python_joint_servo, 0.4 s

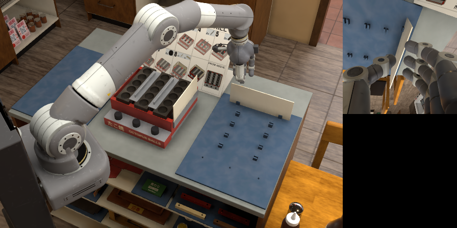R joints -6 57 5 60 -28 63 -46, 815 95 1037, 18 -4 -98, 73 68 10, 14, tips 0 -19 176, 30 17 178, 0 18 178, -30 17 178. Torso joints 884. Base. Camera -112 -831 2146, 38 58 -72, 84 -55 -1
arm.servo_j([-0.103, 0.988, 0.094, 1.051, -0.483, 1.102, -0.799])
arm.gripper.move(0.014)
arm.move_thumb(0.000, -0.019, 0.176)
arm.move_index(0.030, 0.017, 0.178)
arm.move_middle(0.000, 0.018, 0.178)
arm.move_ring(-0.030, 0.017, 0.178)
torso.move(0.884)
base.move(0.000, 0.000, 0.000)

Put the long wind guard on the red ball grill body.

arm.servo_j([-0.065, 1.173, 0.043, 0.772, -0.462, 1.154, -0.703])
arm.move_middle(0.000, 0.017, 0.178)
